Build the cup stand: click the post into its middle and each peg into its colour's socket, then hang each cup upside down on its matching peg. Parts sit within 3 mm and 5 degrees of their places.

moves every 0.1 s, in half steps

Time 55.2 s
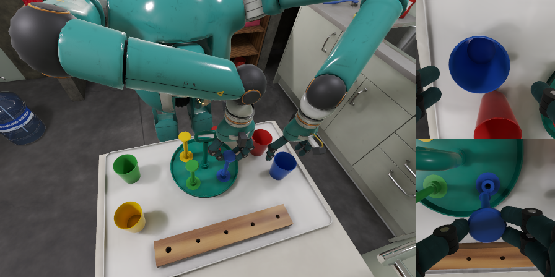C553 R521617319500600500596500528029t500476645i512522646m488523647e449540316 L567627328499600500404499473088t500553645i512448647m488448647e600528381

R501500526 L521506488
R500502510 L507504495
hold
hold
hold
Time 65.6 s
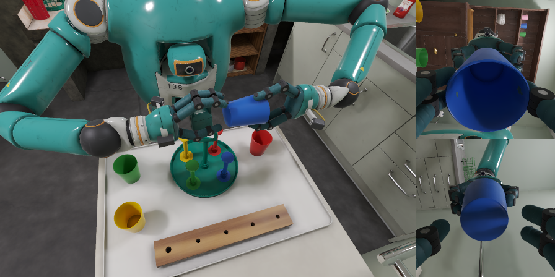C553 R510581320596500528500400500068t500457646i512542647m488542647e386597329 L532581327404500472500400500058t500540646i512465647m488465647e619556407

R542502508t500505500i500495500m500495500
R535500508i500495500m500495500
R525500505t500505500i500495500m500495500
R512500504t500505500i500495500m500495500
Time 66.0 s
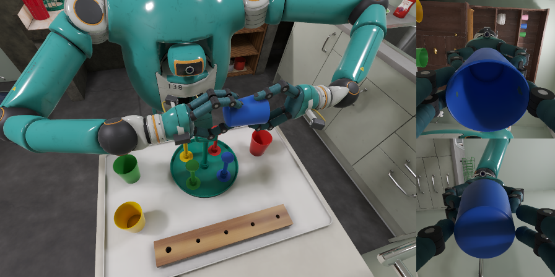C553 R517581321596500528500400500058t500462646i512536647m488536647e392597326 L532581327404500472500400500058t500540646i512465647m488465647e619556407

Rt500505500i500495500m500495500
Rt500505500i500495500m500495500
Rt500500499i500495500m500495500
Ri500499500m500499500
Rt500505499i500497499m500498499
Rt500510499i500495499m500496499 Lt500492499i500506499m500506499
Rt500513498i500493498m500493498 Lt500497500i500502500m500502500
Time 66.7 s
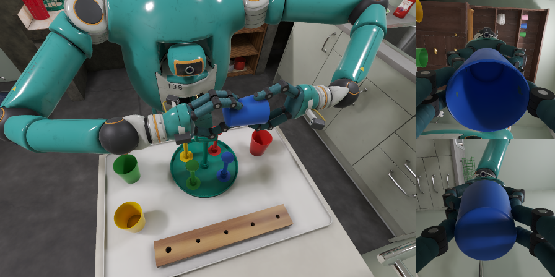C553 R517582321596500528500400500049t500466645i512532647m488532646e392597325 L532581327404500472500400500059t500541646i512464647m488465647e619556407

Rm500493499 Lt500501500i500499500m500499500
Ri500492498m500492499 Lt500502500i500498500m500498500
Lt500503500i500497500m500497500
Lt500504500i500496500m500495500
R499500498499500503500i500492499 L501500502t500512500i500487500m500486500
R488502496499500506500 L518500505i500486500m500486500
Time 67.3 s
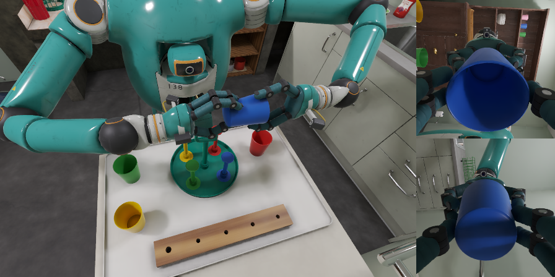C553 R517582321596501528501400500049t500466645i512532646m488532646e392596325 L532581327404500472500400500071t500547646i512459647m488459647e619556407

R479502495498500508500 L537500511t500507500
R482506495494500516500 L550502516501500497500
R491510497492500527500e484422480 L554506519503500493500
R498514497491500533500e492404474 L544516518504500485500
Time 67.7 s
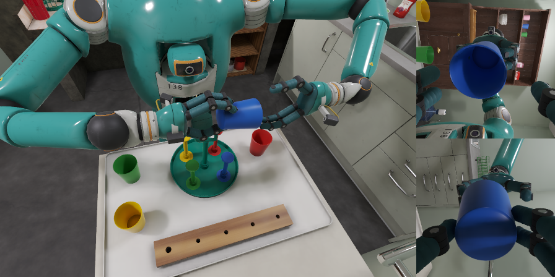C553 R514583320595514527514401504049t500466645i512532647m488532646e388586323 L542582330404503471497400499088t500553646i512448647m488448647e620553413

R501514497491500536500e505406475 L529526517507502475500
R502514499489500537500 L516532516510502469500
R503514501489500537500 L509532516509500464500
R504514499489500537500 L506534515508500463500
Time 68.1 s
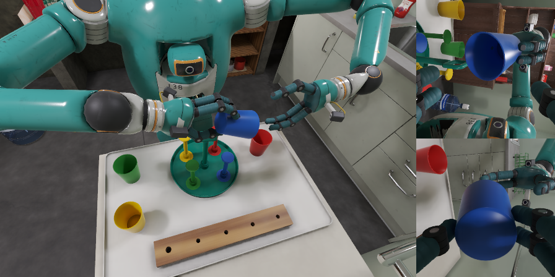C553 R514587320587541525540409511049t500466645i512532647m488532646e390567318 L547589334407525473476403493088t500553646i512448647m488448647e620548418

R504514499489500537500 L506536515509500464500
R504514499491500536500 L507534514511500463500
R504512499491500533500 L506534515511500463500
R504510499493500525500 L505534514509500464500e495478496
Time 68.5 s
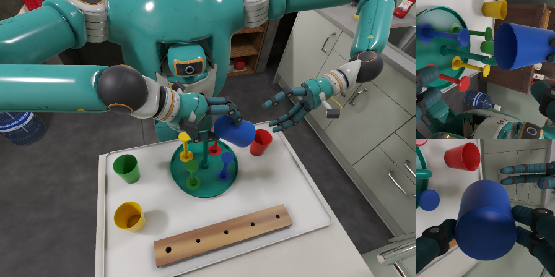C553 R515591320573565521562424518049t500466645i512532647m488532646e398555315 L548597337418552476450415486088t500553646i512448647m488448647e619544419

R502508499494500519500 L505534514511500466500e495478493
R502506499494500516500 L502526511508500473500
R503506501497500517500 L501522509505500479500
R506506501495500521500 L503516508505500482500
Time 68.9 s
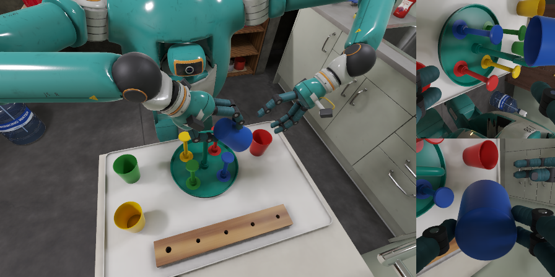C553 R515592319564575518572433520049t500466645i512532647m488532646e404550314 L549604340431569480434428481088t500553646i512448647m488448647e618541418

R506512501490500528500 L503516508505500482500
R504514499489500534500e557456495 L501520509507502478500
R504514499491500536500 L503528512508500473500
R506516498491500536500 L505534514509500467500
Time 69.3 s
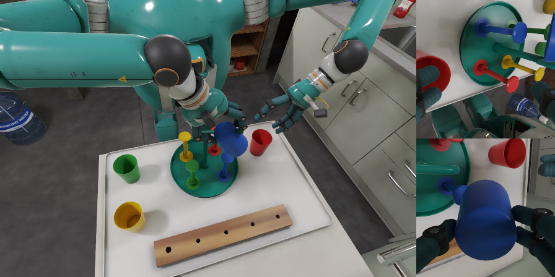C553 R516596319544589513585454525049t500466645i512532647m488532646e416542313 L550609342443581484422441477088t500553646i512448647m488448647e617539415

R504516499489500537500 L505536514509500464500
R504514499488500535500 L505536514511500463500
R507514500489500534500 L505536514509500464500
R507516500491500533500 L503538515509500464500e484488448
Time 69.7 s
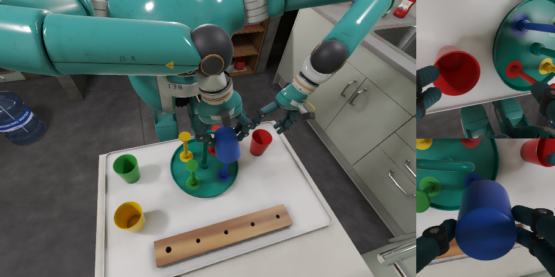C553 R516599319518598505594481527049t500466645i512532647m488532647e432537313 L552617346467594491410466474088t500553646i512448647m488448647e615538406

R506514501490500531500e568480514 L503536515509500464500e478486440
R504510499493500525500e553484514 L502534513509500464500
R503504501496500515500 L502530511507500468500
R500508500 L502528511507500475500
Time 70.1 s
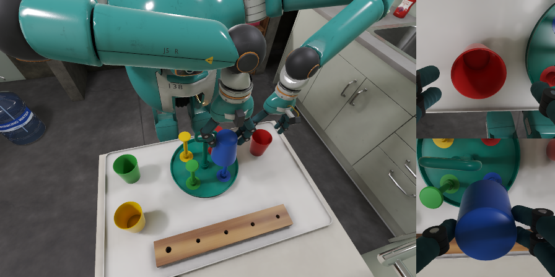C553 R517602319500600500596500528049t500466645i512532647m488532647e443534316 L553625349493600498404492473088t500553646i512448647m488448647e610536393

R499502498498500501500 L502516506504500485500
R500498500 L499506503502500492500
hold
L500500500
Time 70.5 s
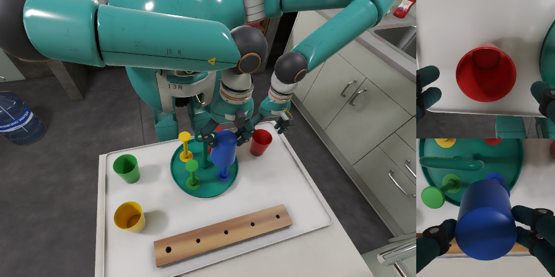C553 R517602319499600499596501528049t500466645i512532647m488532647e444534316 L554627350501600500404501473088t500553646i512448647m488448647e608536389

hold
R503502501
R509510506
R518522512502500499500
R519536514
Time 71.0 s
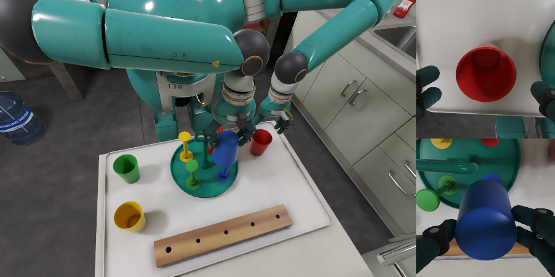C553 R519604320500600500596500528049t500466645i512532647m488532647e446535316 L554627350500600500404500473088t500553646i512448647m488448647e608536389

R517548510501500497500
R509562506
R501574502e510534493
R500568500e508530494
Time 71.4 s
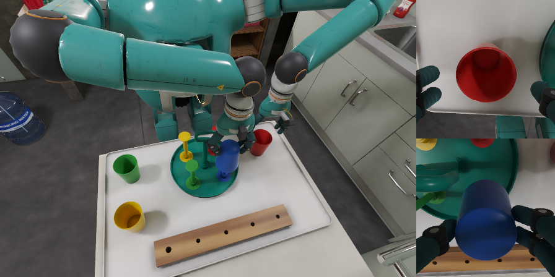C553 R521618322501600500596499528049t500466645i512532647m488532647e449542315 L554627350500600500404500473088t500553646i512448647m488448647e608536389

R502556499e507530495
R500540500e503522498
R500524500
R500510500
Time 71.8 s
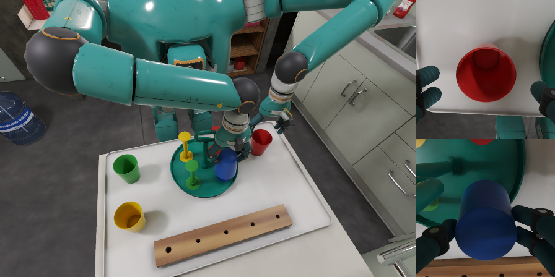C553 R521627322501600500596499528049t500466645i512532647m488532647e450547314 L554627349500600500404500473088t500553646i512448647m488448647e608536389

hold
hold
R499502498500502500500t500505499i500496499m500496499 L500512500t500494500i500504500m500504500
Rt500499500i500499500m500499500 L501526502
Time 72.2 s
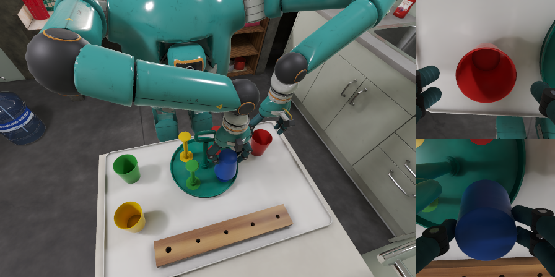C553 R521627322501600500596499527049t500466645i512532647m488532646e450547314 L554628350500600500404500473087t500553646i512448647m488449647e608536388

Rt500498500i500502500m500502500 L500540500m500504500
Rt500497500i500503500m500503500 L500546500i500504500m500504500
Rt500497500i500504500m500504500 L500538500i500504500m500504500
R500498500t500493500i500509500m500508500 L500526500t500499500i500504500m500504500
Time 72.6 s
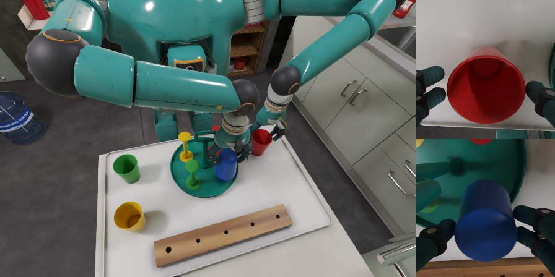C553 R521628322501600500596499527055t500463645i512535647m488535646e450547314 L554637350500600500404500473077t500548646i512453647m488454647e608541385

R501486502t500491500i500510500m500510500 L500512500t500498500i500504500m500505500
R501474502 L500504500t500497500i500504500m500505500
R500460500 Lt500497500i500505500m500505500
R498452501 Lt500497500i500505500m500505500
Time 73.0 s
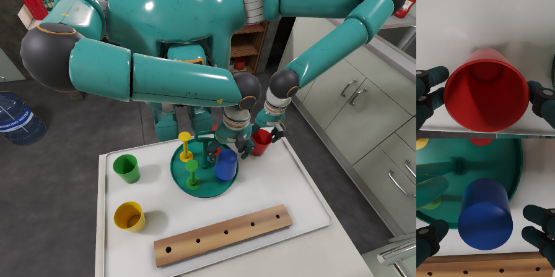C553 R521622322501600500596499527072t500455645i512544647m488544646e449545314 L554639350500600500404500473070t500545646i512458647m488459647e608542384

R500458500 Lt500496500i500505500m500505500
R500472500 Lt500496500i500505500m500505500
R500486500 Lt500495500i500505500m500505500
Lt500495500i500505500m500505500
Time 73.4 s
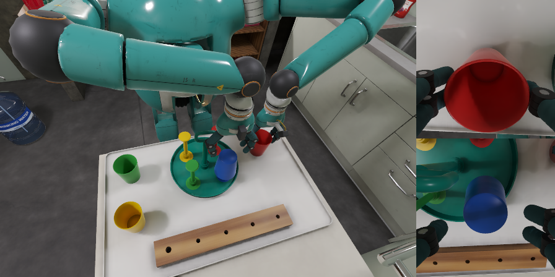C553 R521615322501600500596499527073t500454645i512544647m488544646e448541315 L554639350500600500404500473061t500541646i512463647m488464647e608542384

Lt500500499i500501500m500501500
Lt500496499i500503499m500503499
R500500500502498499500t500499500i500501500m500501500 L500496500t500492499i500506499m500506499
R497496499503498493500 L500482500t500489499i500508499m500507499
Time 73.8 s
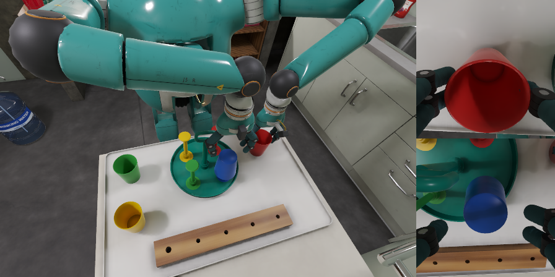C553 R521615322501600501596499528073t500454645i512544647m488544646e448542315 L554639350500600500404500473059t500541645i512464647m488465647e608542384

R492490498504500488500 L499464498499500503500i500507499m500507499e501474516
R486482497505500479500 L497446495498500511500t500489499i500509499m500508499
R482478495508500473500e426500488 L492434491495500521500
R481476496510500469500e417506489 L488442489493500529500
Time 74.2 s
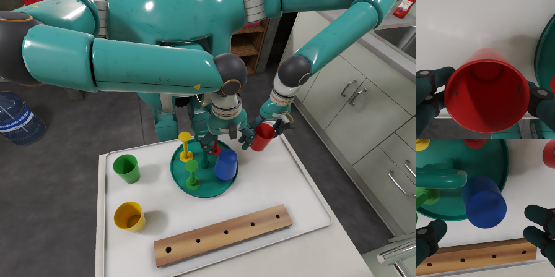C553 R519612321516599505595483527074t500453645i512545647m488545646e437542313 L553628348492600498404492473058t500540645i512464647m488465647e610537392

R481474496511500466500e412514492 L487454485493500532500m500509499
R479474495511500466500e411518498 L488460482491500533500
R479476495511500466500 L486464483489500534500
R481472496511500466500 L486464483491500536500
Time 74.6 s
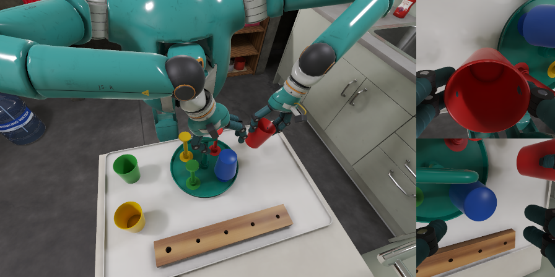C553 R515606320541591512587458525074t500453645i512545647m488545646e417545312 L549618345468594490409466474058t500540645i512464647m488465647e614537403

R481474496511500466500 L486464483492500535500
R481476496511500466500 L486464483491500533500
R482478495510500469500 L486466483491500533500
R485482496507500475500 L487468485491500533500
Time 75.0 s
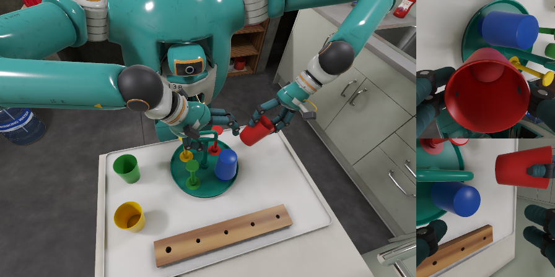C553 R511600319562576518574436521074t500453645i512545647m488545646e401552314 L545610341445582484421443477058t500540645i512464647m488465647e617540410

R491486497505498482500 L488472486490500528500
R493488497504500485500 L493478490493500522500
R492490498504500485500 L495484493496500515500
R489486498506500481500 L493484493496500515500
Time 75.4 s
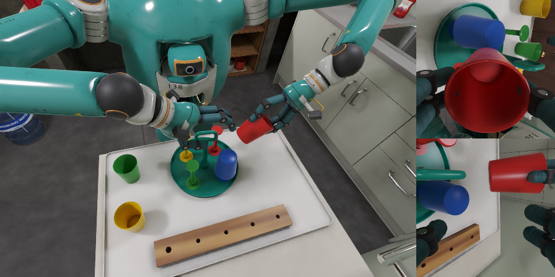C553 R509597319571567521565426519074t500453645i512545647m488545646e394556317 L543604338432570480432429481058t500540645i512464647m488465647e618542413

R484482499509500474500e459528518 L490482490495500518500
R483478497509500467500e454536524 L489476488494500523500
R482476495509500464500e457548525 L485470486492500530500
R481474494511500466500 L484466484491500533500
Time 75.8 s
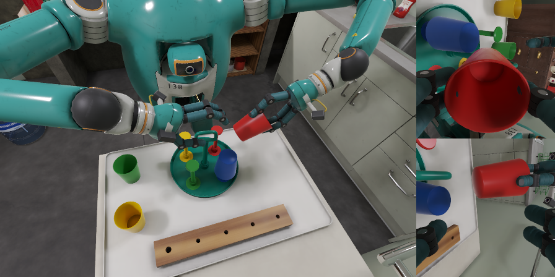C553 R506592318584548525546412513074t500453645i512545647m488545646e385564321 L540598335420556477446417485058t500540645i512464647m488465647e618544414

R482476495511498466500 L484468484492500535500
R482474495509500464500 L483464482491500536500
R483476497511500466500 L485466481491500536500e503524491
R486476497511500466500 L483466482489500534500
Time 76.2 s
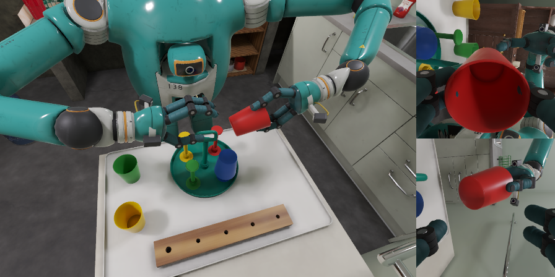C553 R502586318593523528522403506074t500453645i512545647m488545646e378578327 L537590331409532474470405491058t500540645i512464647m488465647e619550412

R493478497509500467500e504586527 L483466482489500534500
R506482501508500473500e516584520 L484468484491500533500
R517486508505500479500e527568511 L487472485493500529500
R528494510504500488500 L490480490495500521500
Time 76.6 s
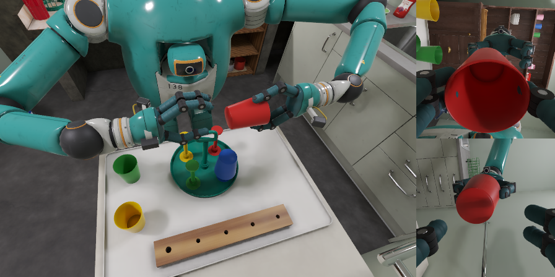C553 R503581318596502528502400500074t500453645i512545647m488545646e381595331 L533583328404507472493400498058t500540645i512464647m488465647e620557409

R530496508 L493484493496498515500
R519500506
L500498500499500503500
L500500500
